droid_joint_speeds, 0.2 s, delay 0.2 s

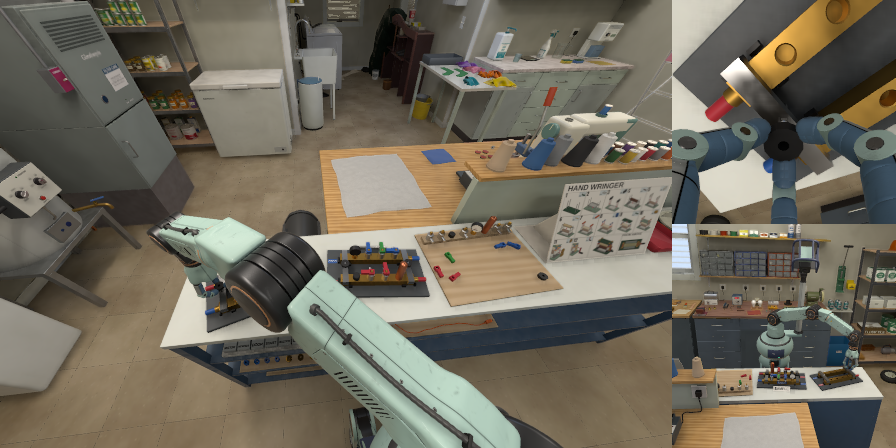R joints -51 59 50 -7 66 -164, 418 525 83, 1 -1 -100, -80 -60 -1, 21, tips 0 -19 146, 17 9 146, -16 9 146. Torso joints 285. Base. Head -6 47. Camera 51 201 715, 68 -7 -73, -11 -99 0

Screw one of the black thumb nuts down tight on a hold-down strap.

[0.00, 0.05, -0.03, 0.00, -0.02, 0.18, 0.95, 0.000, 0.000, 0.000, 0.000, 0.000, 0.000, 0.000, 0.000, 0.000, 0.000, 0.000, 0.000, 0.00, 0.00, 0.00]
